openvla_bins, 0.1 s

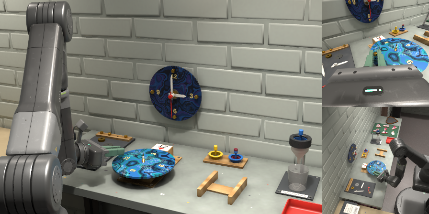R -129 133 1379, 77 0 64, 62 24 -74, 11. Base. Camera 649, -4 -94 -33

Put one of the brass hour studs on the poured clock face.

128 130 129 128 128 128 19 128 128 128
